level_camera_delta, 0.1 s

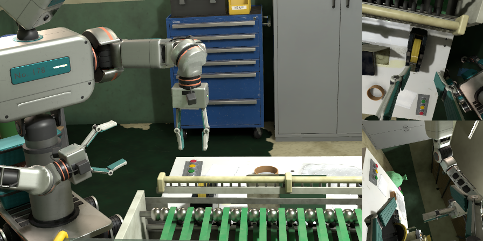R -237 612 1527, 80 -14 59, -11 -99 -9, 122. L -8 607 1475, -2 100 1, -98 -2 19, 58. Camera 837, -2 34 94, 100 7 0

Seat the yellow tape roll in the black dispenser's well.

done
